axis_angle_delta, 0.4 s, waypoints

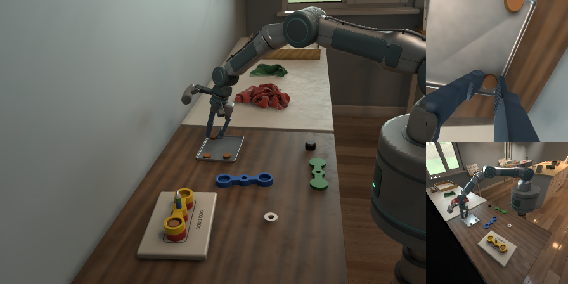R 777 -241 32, 28 6 -96, 94 19 29, 27. Base. Camera 233 1086 725, 33 -83 -45, -94 -35 -6

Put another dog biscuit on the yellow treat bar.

position: -2.6 13.7 4.6; rotation: -0.15 0.10 0.98 27.6; gripper: 2.4
base: 0.0 0.0 0.0
